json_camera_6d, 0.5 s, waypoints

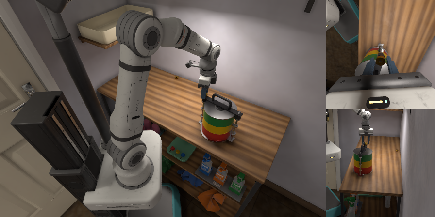R 203 -72 906, 7 71 70, 39 -66 64, 35. Base. Camera 810, -7 -71 -70
{"arm": {"position": [0.203, -0.072, 0.906], "rotation": [-0.917, -0.231, 0.324, 0.392, -0.662, 0.639], "gripper": 0.035}, "base": [0.000, 0.000, 0.000]}

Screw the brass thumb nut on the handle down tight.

{"arm": {"position": [0.203, -0.072, 0.906], "rotation": [-0.907, -0.248, 0.341, 0.416, -0.655, 0.630], "gripper": 0.013}, "base": [0.000, 0.000, 0.000]}
